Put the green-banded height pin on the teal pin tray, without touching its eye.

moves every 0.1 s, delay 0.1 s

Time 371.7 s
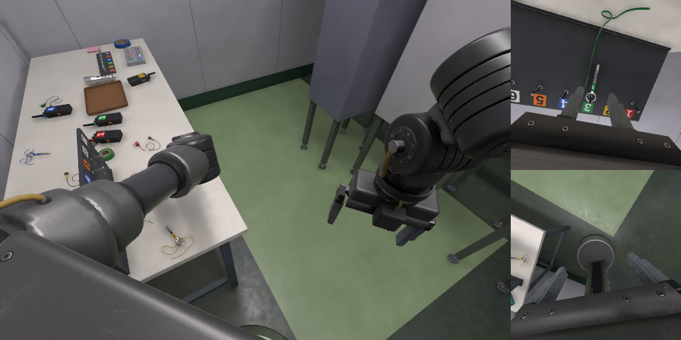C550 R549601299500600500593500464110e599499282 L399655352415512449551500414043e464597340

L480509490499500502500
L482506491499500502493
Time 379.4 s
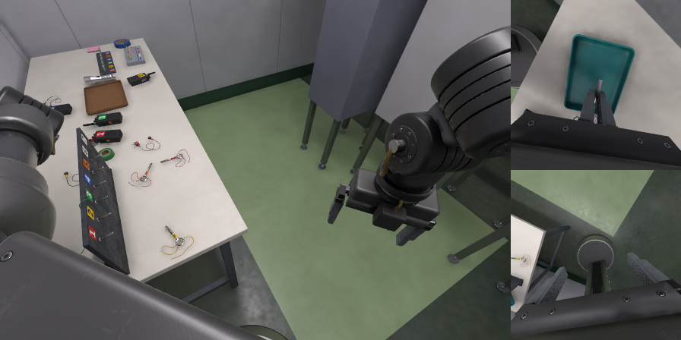C550 R549601299500600500593500464110e600499281 L347674305494600493423500563007e391569339

hold
hold
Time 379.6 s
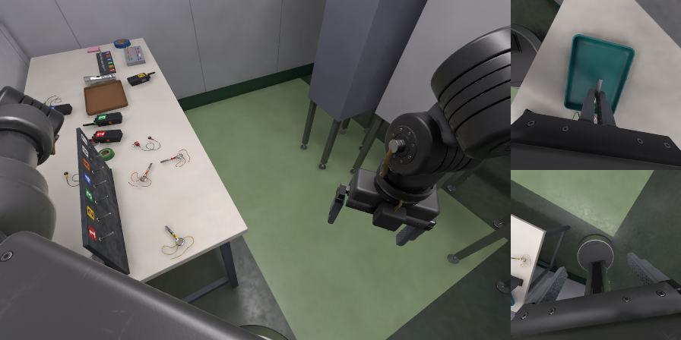C550 R549601299500600500593500464110e600499282 L347674305494600493423500563007e391569339

hold
L500500500
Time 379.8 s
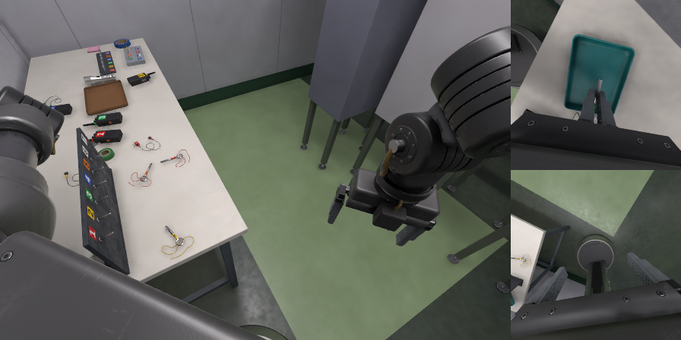C550 R549601299500600500593500464110e600499281 L347674305494600493423500563007e391569339

hold
hold
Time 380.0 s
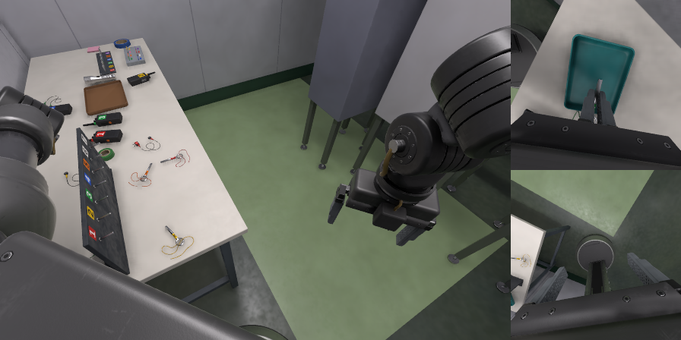C550 R549601299500600500593500464110e600499281 L347674305494600493423500563007e391569339

L499501498
L497504495
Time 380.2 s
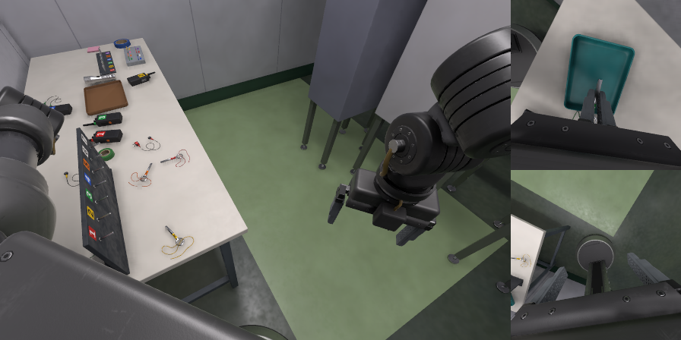C550 R549601299500600500593500464110e600499281 L346675304494600493423500563007e390569339

L493508491
L490511488
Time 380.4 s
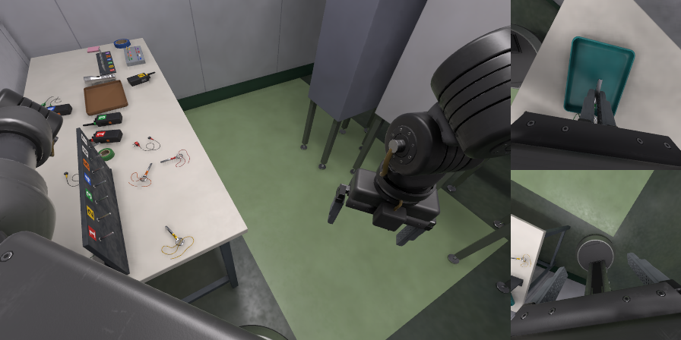C550 R549601299500600500593500464110e600499281 L345676303494600493423500563007e389571338

L490513487
L492513489
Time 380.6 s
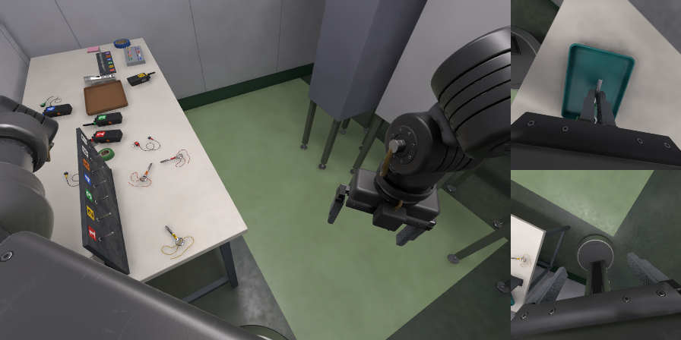C550 R549601299500600500593500464110e600499281 L343679300494600493423500563007e386573335

L495511492e496515492
L497509495e501516495
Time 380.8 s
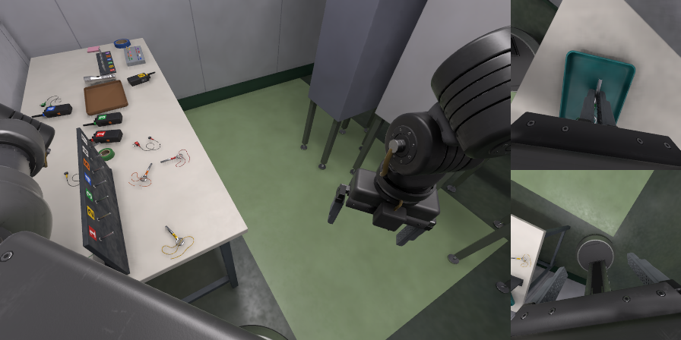C550 R549601299500600500593500464110e600499282 L342681299495600493423500563007e385576334

L499508498e503515497
L499507498e503512498
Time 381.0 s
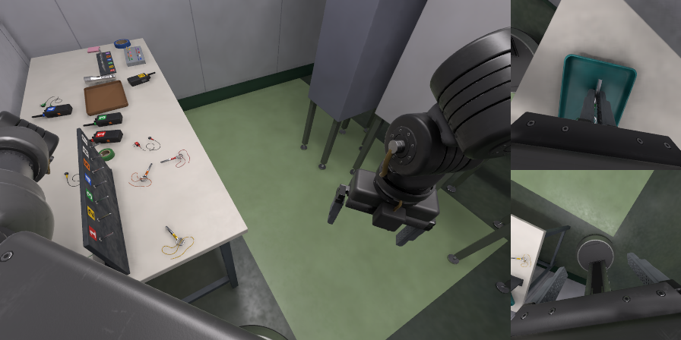C550 R549601299500600500593500464110e600499282 L341684298494600493423500563007e386579333

Le502507499
hold
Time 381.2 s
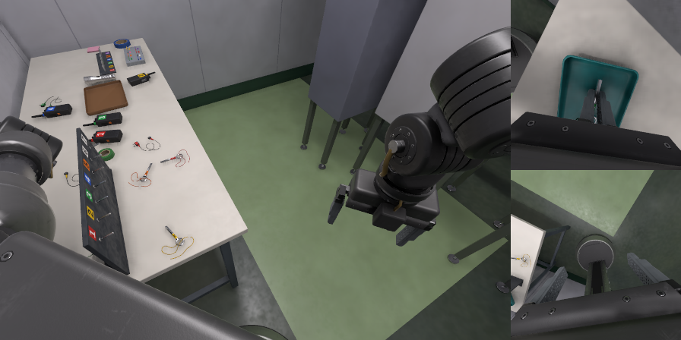C550 R549601299500600500593500464110e600499281 L341684298494600493423500563007e386581333

hold
hold
L501500500500500500517
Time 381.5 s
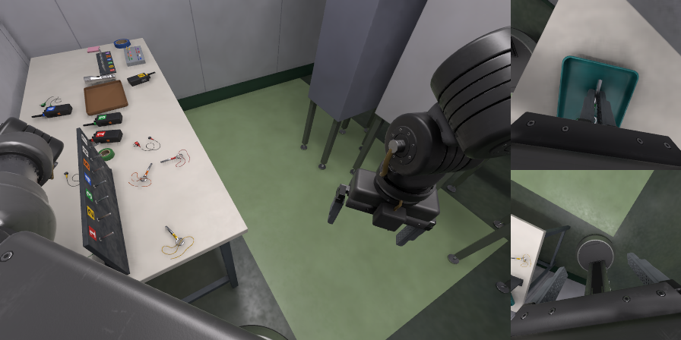C550 R549601299500600500593500464110e600499282 L341684298494600493423500563007e386581333

hold
hold
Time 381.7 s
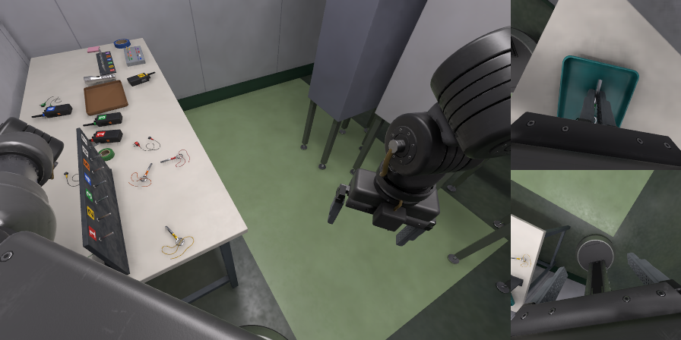C550 R549601299500600500593500464110e600499282 L341684298494600493423500563016e386581333

hold
hold
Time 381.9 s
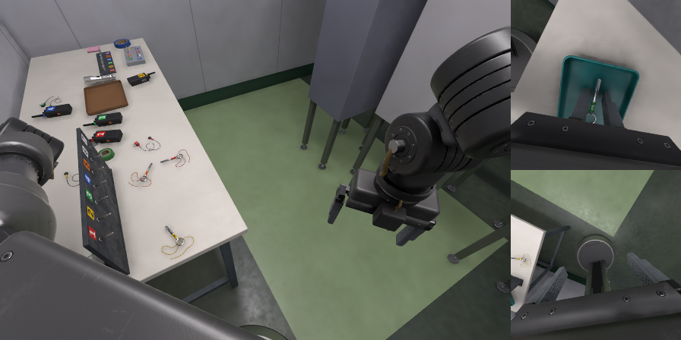C550 R549601299500600500593500464110e600499282 L341684298494600493423500563024e386581333

hold
L500497500
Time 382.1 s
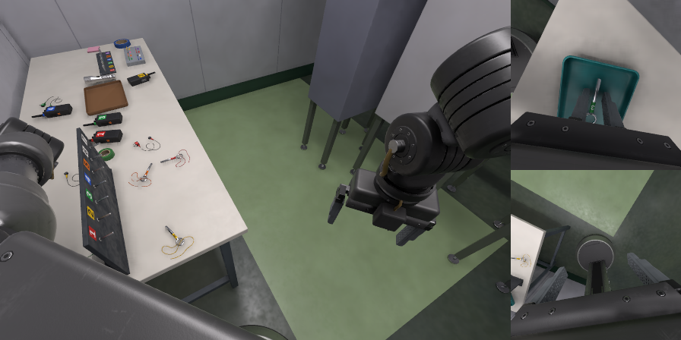C550 R549601299500600500593500464110e600499282 L341684298494600493423500563024e386581333

L500493500
L500484500500500500540
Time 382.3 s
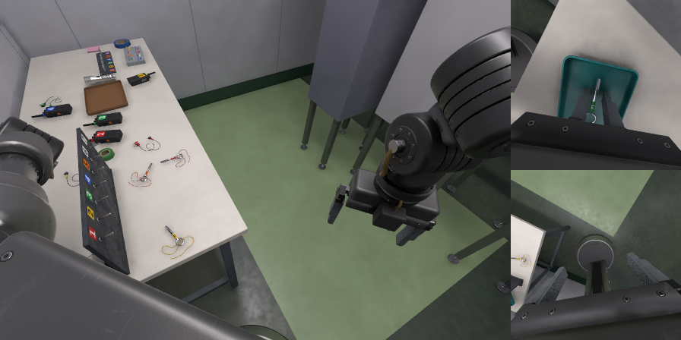C550 R549601299500600500593500464110e600499282 L341682298494600493423500563024e386580333

L500474500500500500540
L500464500500500500540
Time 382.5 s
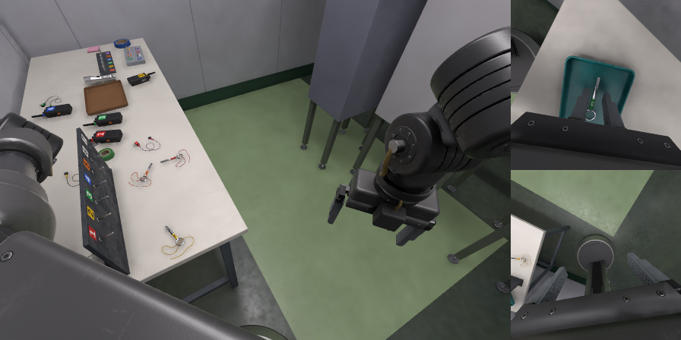C550 R549601299500600500593500464110e600499282 L341678298494600493423500563039e387577334

L500455500500500500540
L501453500500500499526
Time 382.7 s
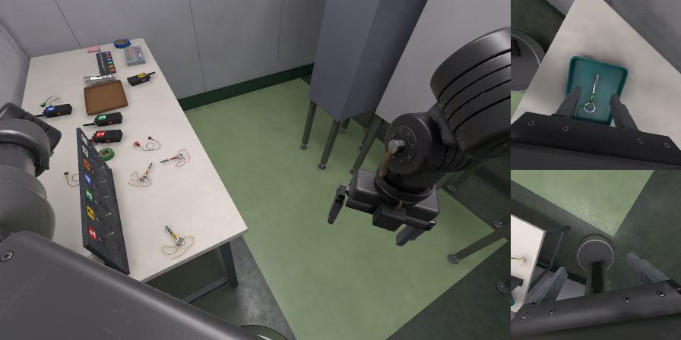C550 R549601299500600500593500464110e600499282 L341669298494600493423500563065e388572336

L501458500
L500468499
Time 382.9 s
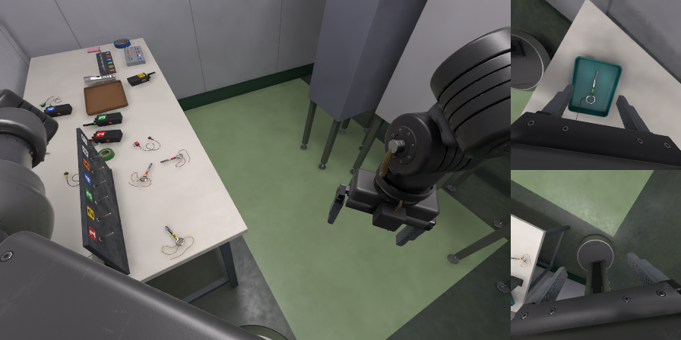C550 R549601299500600500593500464110e600499282 L341658298495600493423500563080e388567338

L500479499500500500500
L499488500
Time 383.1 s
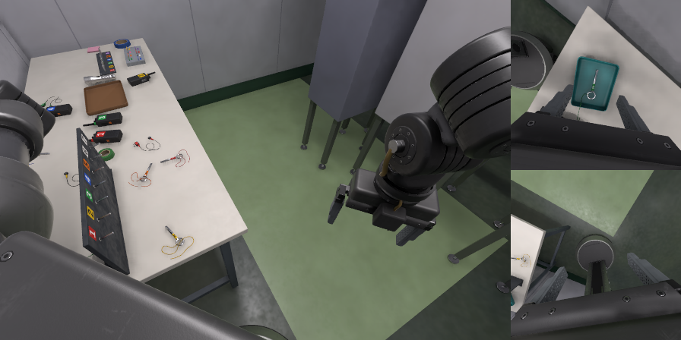C550 R549601299500600500593500464110e600499282 L341655298494600493423500563080e388564339

hold
hold
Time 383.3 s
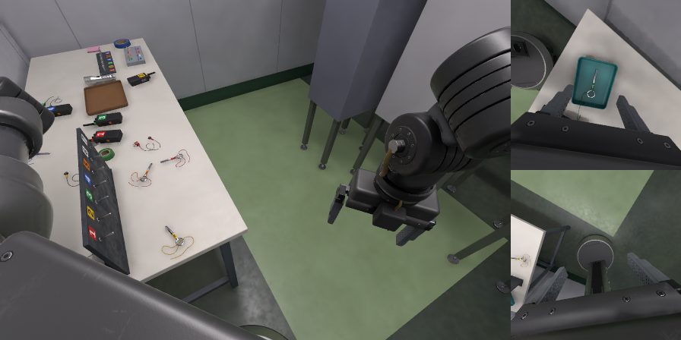C550 R549601299500600500593500464110e600499282 L341654298494600493423500564080e388564339

hold
hold
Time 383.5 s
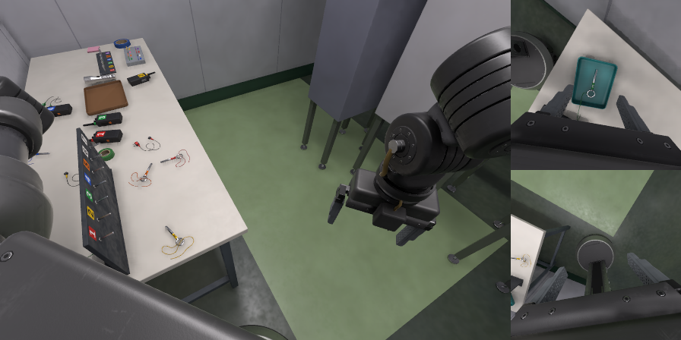C550 R549601299500600500593500464110e600499282 L341654298495600493423500564080e388564339

hold
hold
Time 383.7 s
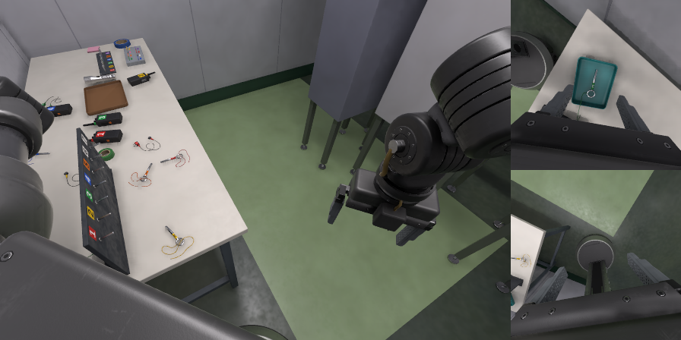C550 R549601299500600500593500464110e600499282 L341654298495600493423500563080e388564339

hold
hold
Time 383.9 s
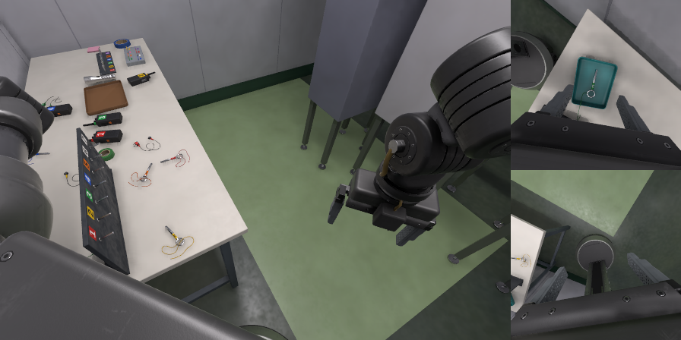C550 R549601299500600500593500464110e600499282 L341654298495600493423500564080e388564339

hold
hold
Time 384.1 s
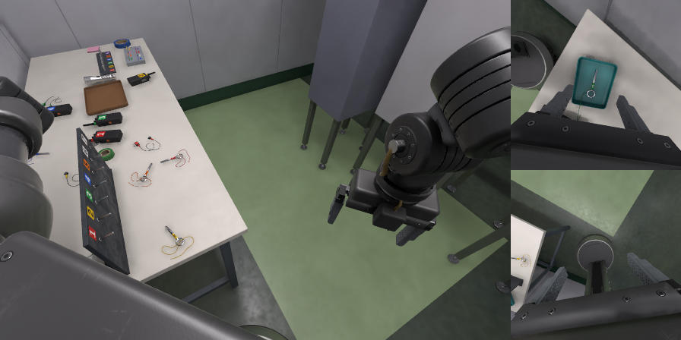C550 R549601299500600500593500464110e600499282 L341654298495600493423500563080e388564339

done
